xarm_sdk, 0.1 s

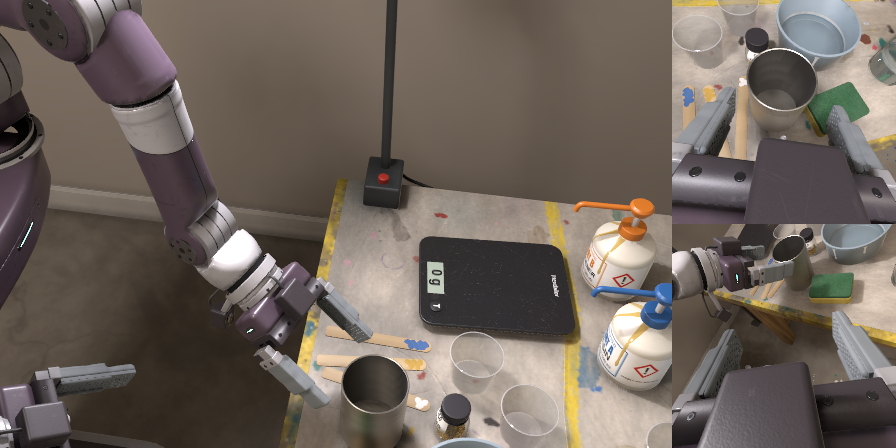R 369 -158 210, 66 56 -50, 53 -82 -21, 94. L 544 3 115, 76 -29 -58, -36 -93 0, 94. Camera 598 -463 839, -9 69 -72, 99 15 2
right.set_servo_cartesian([368.8, -157.8, 210.4, -156.9, -57.2, 13.3])
right.set_gripper_position(850)
left.set_servo_cartesian([544.2, 2.9, 115.2, 179.7, -54.4, -20.8])
left.set_gripper_position(850)

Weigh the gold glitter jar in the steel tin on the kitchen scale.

right.set_servo_cartesian([369.5, -157.8, 210.0, -156.9, -57.3, 13.4])
left.set_servo_cartesian([573.9, -5.5, 92.0, 179.8, -54.3, -20.4])
